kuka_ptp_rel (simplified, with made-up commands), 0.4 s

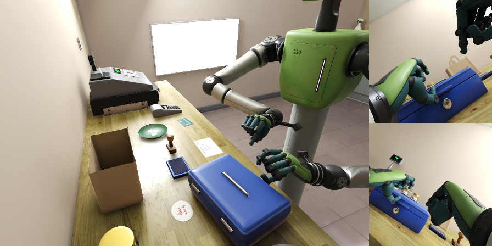R joints 65 17 -108 116 -42 -91 101, 489 87 117, 85 26 -46, 44 13 89, 0, tips 21 45 81, 18 48 125, 6 44 75, -10 41 66, -22 38 60. L joints 0 35 -16 110 -164 -10 -162, 565 185 99, 84 -43 -34, -31 16 -94, 25, tips 17 -19 107, 16 -74 108, 6 -44 74, -10 -40 66, -22 -39 60. Camera 959 479 513, -43 -77 -48, -86 51 -5

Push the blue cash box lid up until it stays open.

R: PTP_REL {A1 3.18, A2 1.99, A3 -1.64, A4 -5.81, A5 -1.49, A6 14.48, A7 8.87}
L: PTP_REL {A1 -5.17, A2 -1.24, A3 0.61, A4 2.31, A5 -1.01, A6 -1.93, A7 -1.95}
L: GRIP(24.8)
